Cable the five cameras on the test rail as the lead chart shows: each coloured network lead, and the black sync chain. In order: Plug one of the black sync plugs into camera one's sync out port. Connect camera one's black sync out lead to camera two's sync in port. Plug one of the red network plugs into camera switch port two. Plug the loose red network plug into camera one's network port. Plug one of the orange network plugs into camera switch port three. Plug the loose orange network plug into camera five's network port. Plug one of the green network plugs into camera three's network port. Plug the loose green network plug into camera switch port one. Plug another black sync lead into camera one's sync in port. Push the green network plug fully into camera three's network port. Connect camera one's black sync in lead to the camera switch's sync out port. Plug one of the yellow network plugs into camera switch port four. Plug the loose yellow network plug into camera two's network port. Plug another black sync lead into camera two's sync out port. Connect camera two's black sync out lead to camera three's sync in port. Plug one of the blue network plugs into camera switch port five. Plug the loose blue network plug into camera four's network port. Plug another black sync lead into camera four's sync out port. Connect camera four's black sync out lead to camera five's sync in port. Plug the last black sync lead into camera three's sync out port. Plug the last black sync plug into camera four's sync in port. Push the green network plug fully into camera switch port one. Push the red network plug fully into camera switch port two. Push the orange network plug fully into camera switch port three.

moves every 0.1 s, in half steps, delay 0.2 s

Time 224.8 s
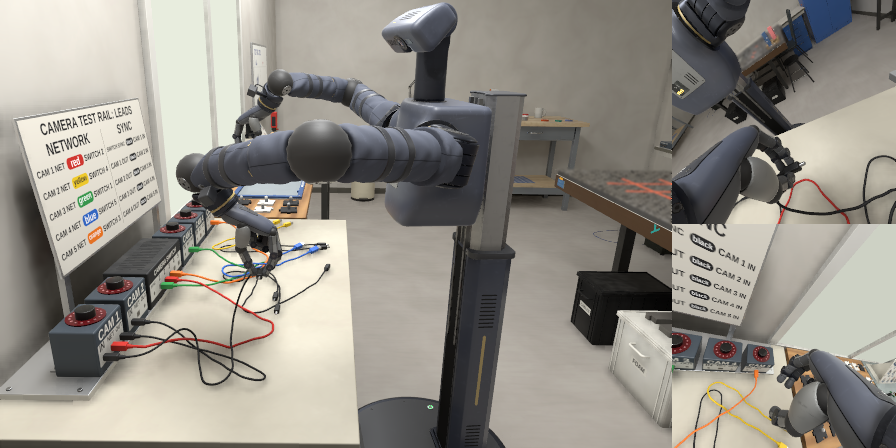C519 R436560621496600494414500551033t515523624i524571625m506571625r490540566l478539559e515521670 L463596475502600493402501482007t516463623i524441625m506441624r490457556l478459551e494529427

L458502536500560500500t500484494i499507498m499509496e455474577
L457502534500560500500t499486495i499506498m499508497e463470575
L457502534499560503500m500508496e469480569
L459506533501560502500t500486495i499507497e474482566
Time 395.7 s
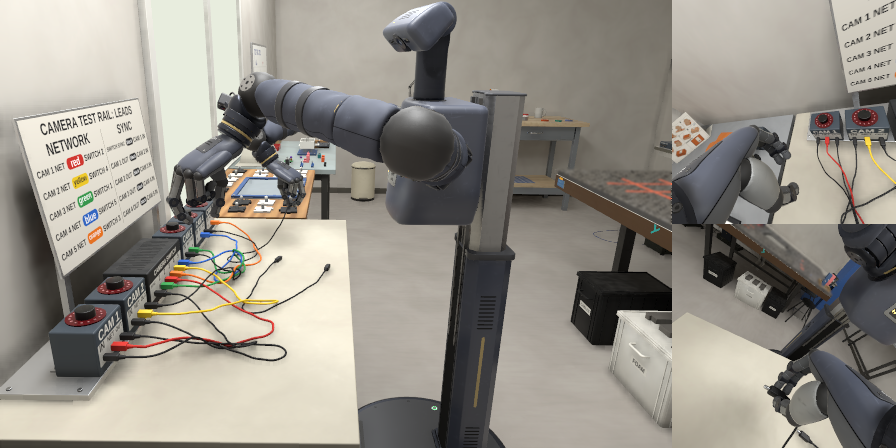C519 R467600615501600507599500484007t515537624i524559625m506559625r490543556l478542551e498533661 L444560450495600506582501558034t515478624i523429625m506429625r490460566l478461559e526523407

R452500512501438502500t502516494i498491497m500492496e466470462
R450502513501438502500e472492470
R451504515500440500500i499492497
R451506515500440500500t501516495m500493497
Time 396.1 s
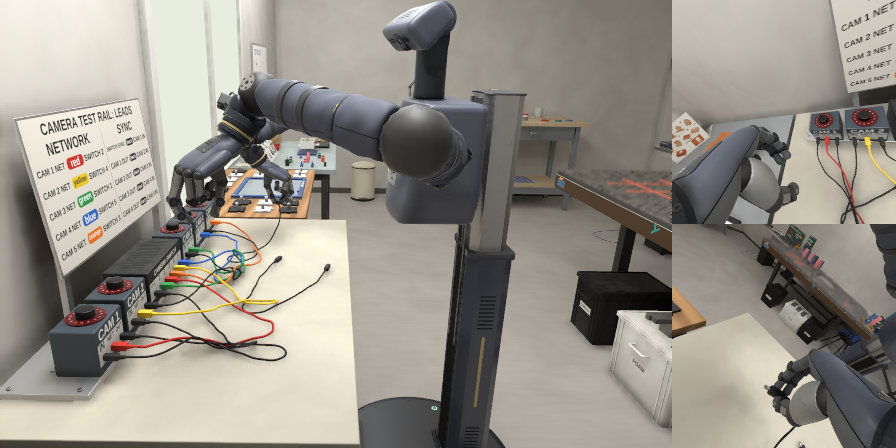C519 R457600618498600506595500530007t515537624i524559625m506559625r490543556l478542551e490529653 L444560450495600506582501558034t515478624i523429625m506429625r490460566l478461559e526522407

R449508516501438502500
R449512514501438502500
R449516514501440502500
R450524513500440500500t502514495i498493498
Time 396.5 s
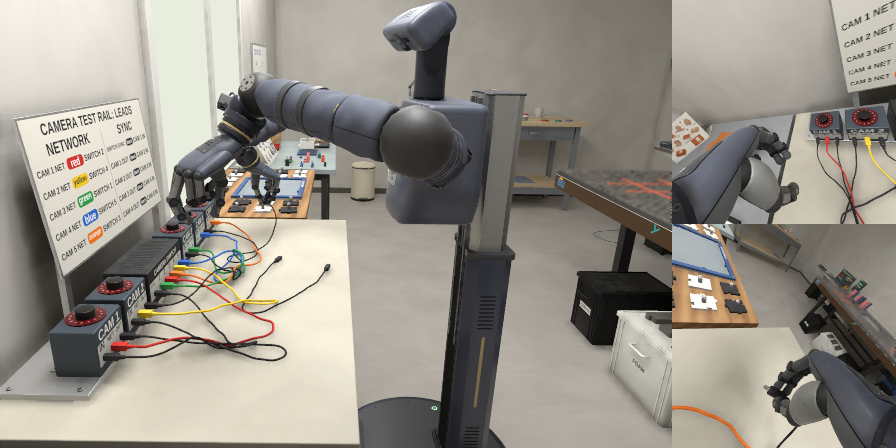C519 R446601621496600505572500569007t515536624i524558625m506559625r490543556l478542551e486529648 L444560450495600506582500558034t515478624i523429625m506429625r490460566l478461559e526523407

R450532513498442501500t501513495i498494498m500494497
R453540514499444503500t501512496
R458544511499448503500i499494498m500495498
R462542509501456502500t501513496m500494498
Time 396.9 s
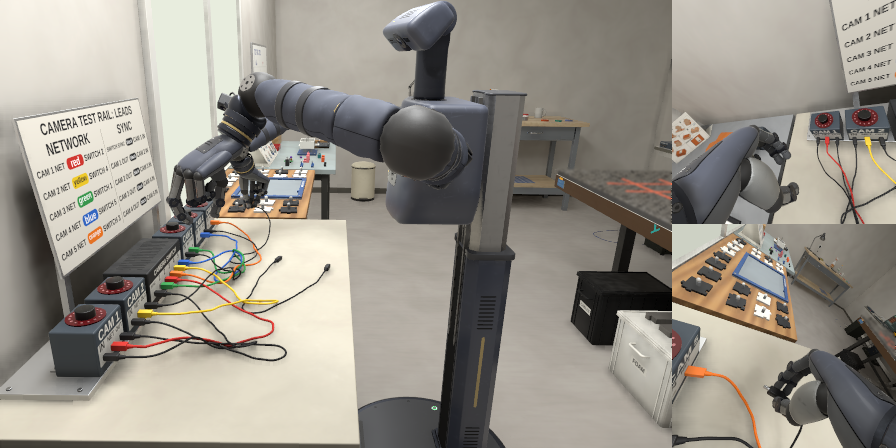C519 R434606624495600502535500594008t515536624i523559625m506559625r490543556l478542551e484530647 L444560450495600506582500558034t515478624i523429625m506429625r490460566l478461559e526523407

R463538507501470502500
R462532502498484501500
R467520502498494501500
R475508500
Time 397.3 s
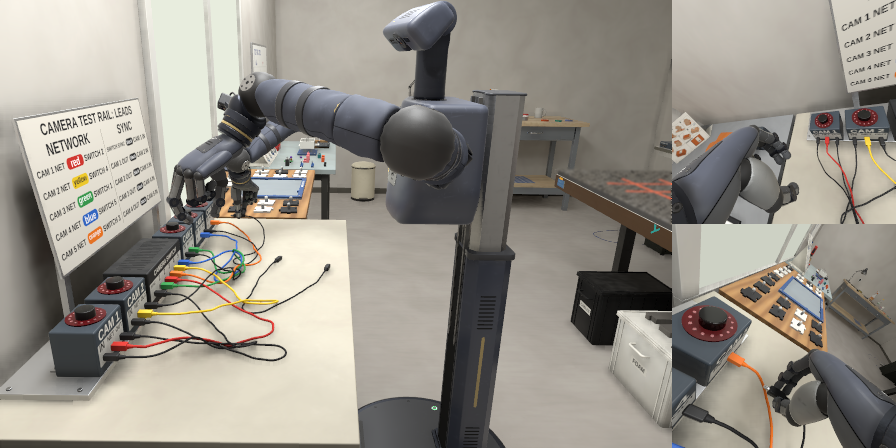C519 R425614626494600501504499600008t515536624i523558625m507559625r490543556l478542551e483533646 L444560450495600506582501558034t515478624i523429625m506429625r490460566l478461559e526523407

R487502500t501510497i499495499m499495498
Rt501507498i500496499m499496498
hold
hold
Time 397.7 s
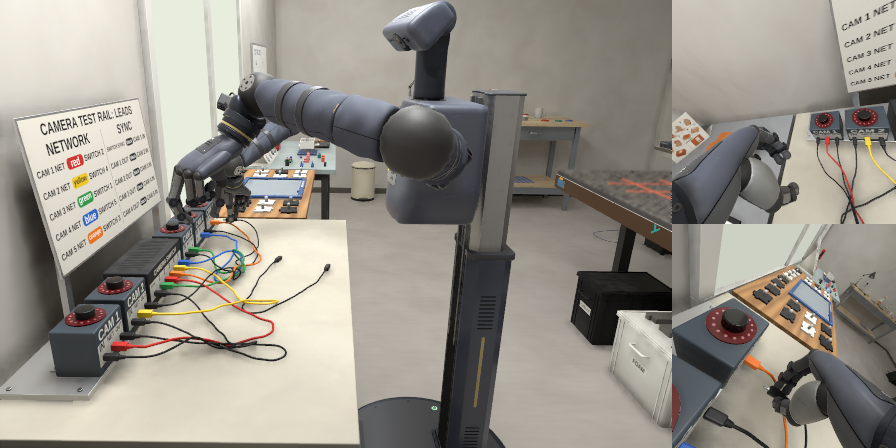C519 R420617626494600500501500600008t515536624i523559625m506559625r490543556l478542551e481535643 L444560450495600506582500558034t515478624i523429625m506429625r490460566l479461559e526523407

R484512500505504502500m500497499
R467524497510506501500t500507498i499497499
R462526498507504501500r500500501
R463518499503502501500
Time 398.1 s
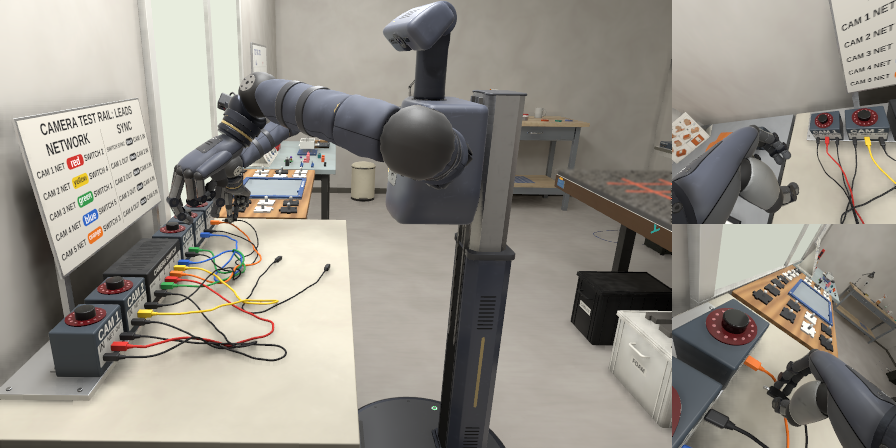C519 R419618626493600502503499600008t515535625i524558625m506559625r490543556l478542551e480536642 L444560450495600506582501558034t515478624i523429625m506429625r490460566l479461559e526523407

R471510502
R478504501
R482502501
R484500500
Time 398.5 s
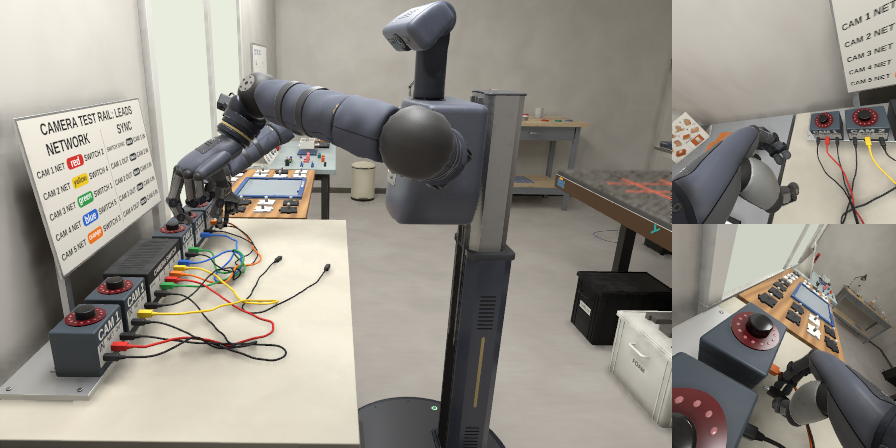C519 R411622626493600505505495600009t515535625i524559625m506559625r490543557l478542551e476541634 L444560450495600506582500558034t515478624i523429625m506429625r490460566l479461559e526523407

R488498499
R493498499
hold
R498500501
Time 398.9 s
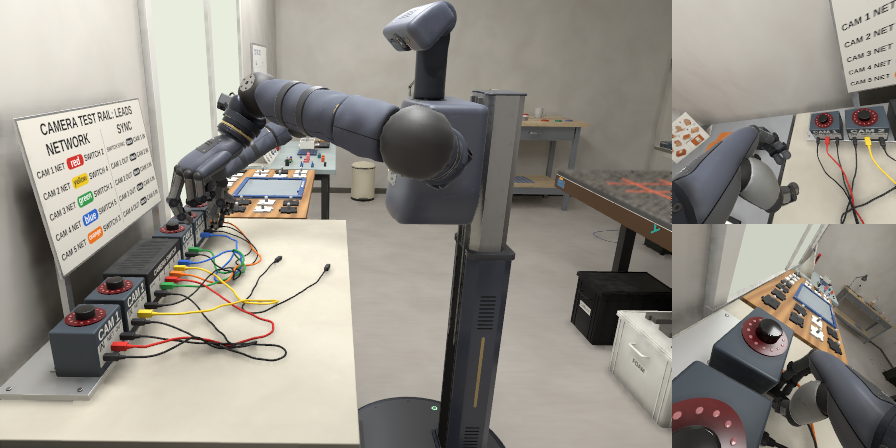C519 R408622626493600505505495600009t515535624i524559625m506559625r490543557l478542551e475542632 L444560450495600506582500558034t515478624i523429625m506429625r490460566l478461559e526523407

Rt502508498i499496499m500496498
Rt502507498
Rt502508498r500500499
R497500499t503514495i499493497m500494497r500499500l500500501
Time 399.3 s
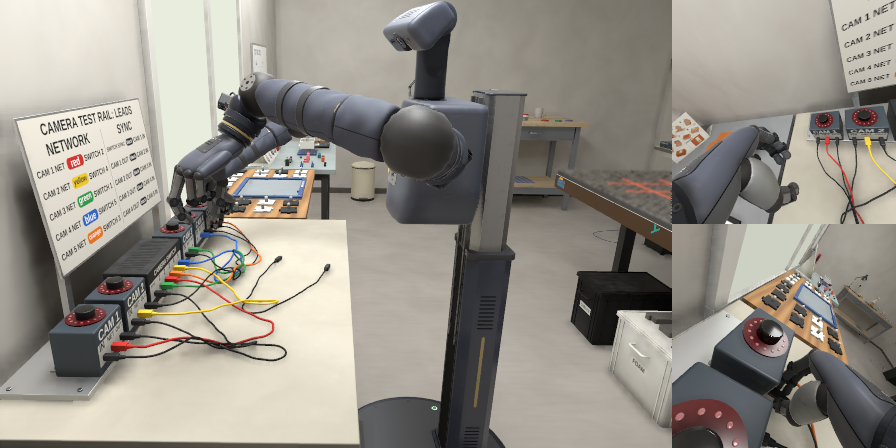C519 R407622626493600505505495600009t514535624i523559625m506559625r490543557l478542551e474542632 L444560450495600506582501558034t515478624i523429625m506429625r490460566l478461559e526523407

R493500499t504526489i498488495m499488494r500499501l501499501
R487500498t506537481i497482492m499483491
R485500497i497482492r499500500
R484500495i497481491m499482490l500501499
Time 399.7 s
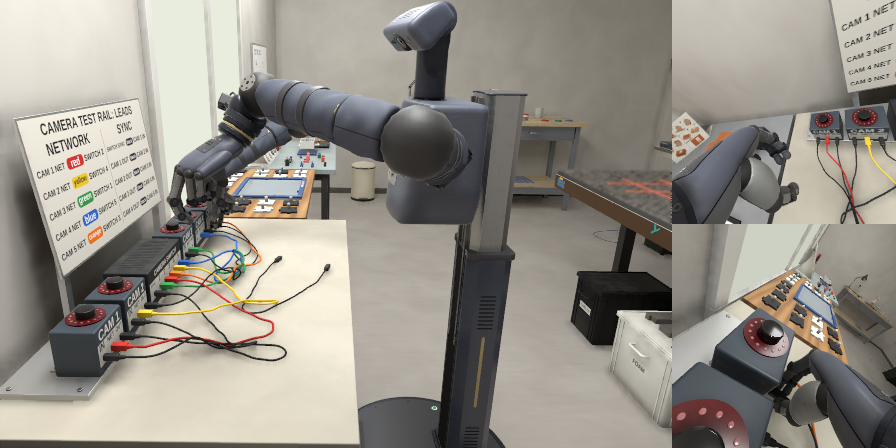C519 R407622626493600505505495600007t514536624i523558625m506559625r490542557l478542552e474542631 L444560450495600506582501558034t515478624i523429625m506429625r490460566l479461559e526523407

R481500494r500501498
R479502495
R480502493
R477502492499498503500t510536481i499482492
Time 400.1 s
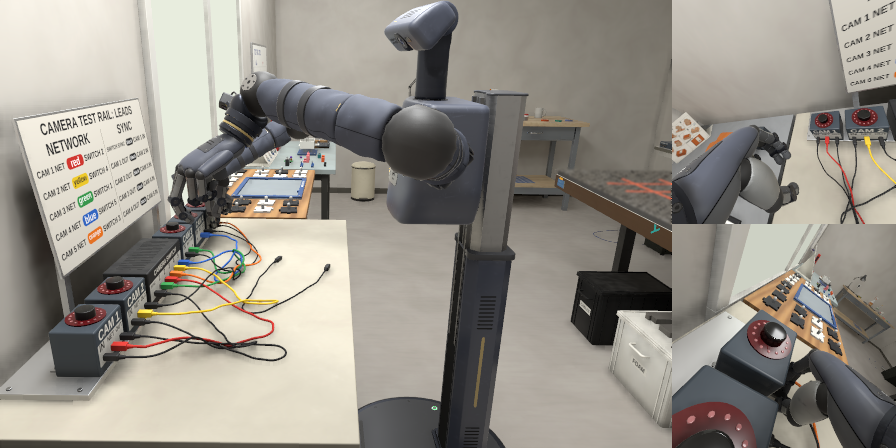C519 R406622625493600505505495600006t512537624i521558625m510558624r490543557l478542551e473543629 L444559450495600506582501558034t515478624i523429625m506429625r490460566l478461559e526523407

R482502492 L496504497
R482502492t508536481m496484492
hold
hold
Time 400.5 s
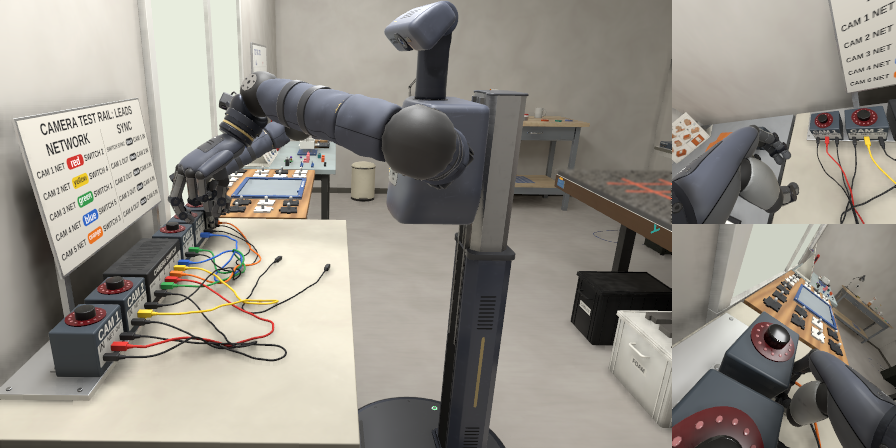C519 R404622625493600506506495600006t512537624i524557625m510558624r490543556l478542551e473544627 L445559450495600506582501558034t515478624i523429625m506429625r490460566l478461559e526523407

R482502492
hold
hold
R495502498t505521492i498490497m498490496 L492502502
R505500502t500502500i500499500m500499500
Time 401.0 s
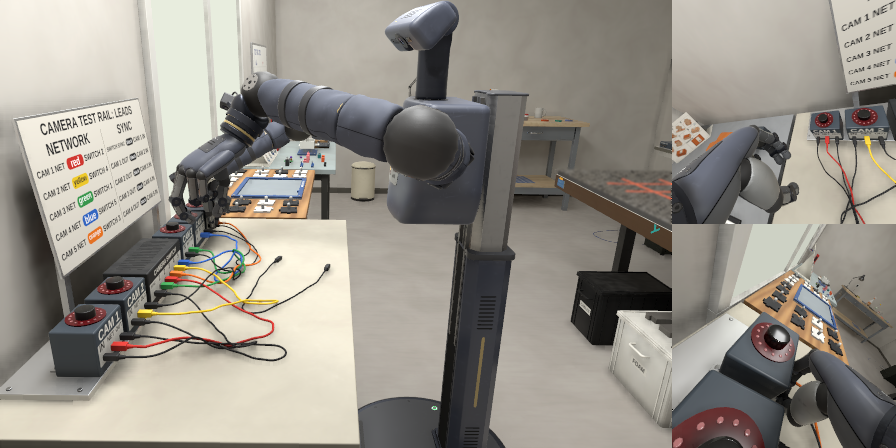C519 R404622625493600506506495600006t511537624i524557625m508558624r490543556l478542551e473544627 L445559450495600506582501558034t515478624i523429625m506429625r490460566l478461559e526523407

R505496502t499499500i500501500m500501500
R504488500t499498500i500502500m500502500
R506476499t500497499i500503499m500503499
R510464501t501492499i500507499m500507499r500499502l500499501e506470511
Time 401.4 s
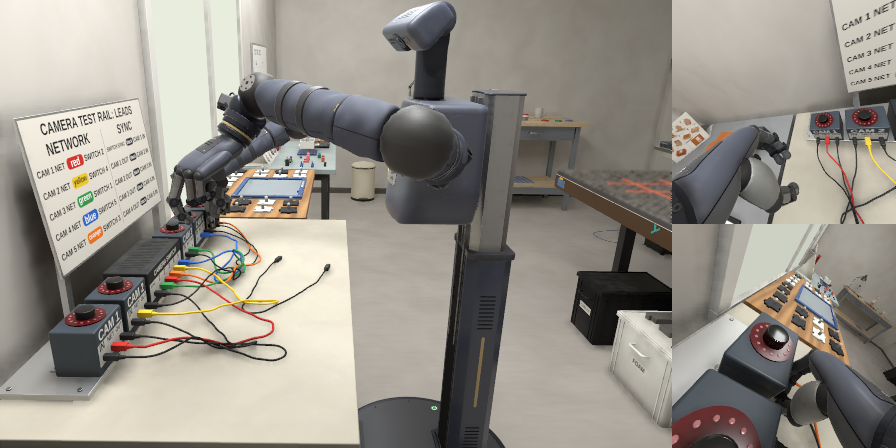C519 R405622625492600505505495600009t511535624i524559626m508560625r490543556l478542551e473542630 L444560450496600506581500558034t515478624i523429625m506429625r490460566l478461559e526523407

R522454502t502488500i500511500m499511500r500498504l501498503 L500500500
R538446500499502498500t503490501m499508501r500497505l501498506
R565450485499510498500i499505501r500499506l500500504
R585460468500520500500l500499503
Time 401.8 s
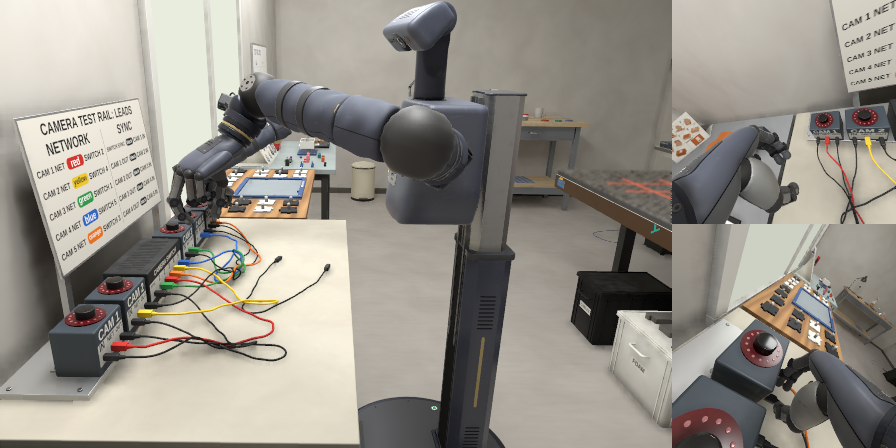C519 R407615626492600505504495600023t512528624i524566625m508567624r490542558l478541552e475537633 L444560450495600506581500558034t515478624i523429625m506429625r490460566l478461559e526523407

R589474450500530500500t501499500m499500500r500501503l500500502 L504500498
R583486439499538498500t501500500r500500502
R578492438499544498500r500500502l500500502 L499500498
R574498440499546498500e487490475
